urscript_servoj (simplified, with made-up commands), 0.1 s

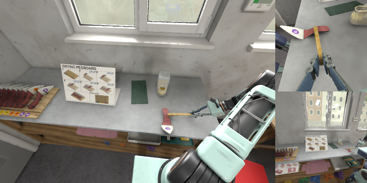R joints 45 68 0 76 33 75 19, 442 -203 45, 1 73 -69, 99 7 9, 13. Torso joints 408. Base. Head 6 49. Camera -2 142 762, 66 7 -75, 10 -99 0
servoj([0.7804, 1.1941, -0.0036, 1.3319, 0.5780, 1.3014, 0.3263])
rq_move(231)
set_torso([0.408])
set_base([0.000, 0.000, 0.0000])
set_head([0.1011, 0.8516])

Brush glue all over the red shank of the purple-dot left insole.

servoj([0.7725, 1.1723, 0.0010, 1.3751, 0.5845, 1.2746, 0.3222])
rq_move(238)
set_head([0.0982, 0.8502])
